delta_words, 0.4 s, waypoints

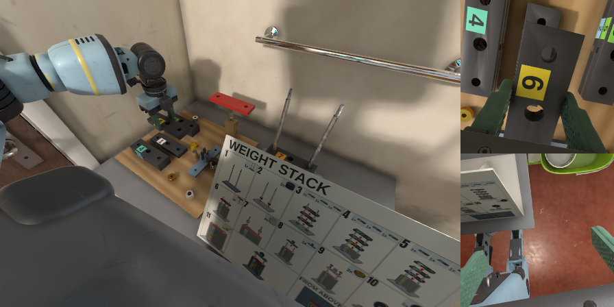R 341 147 -54, -1 100 0, 89 0 -45, 110. L -228 385 491, -7 100 4, 57 0 82, 50. Base. Head 27 48. Camera 515, 0 74 67, 100 0 0

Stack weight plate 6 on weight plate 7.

R right 1 near 1 L right 114 up 113 near 34 tipaway 1 close 10 B500500500
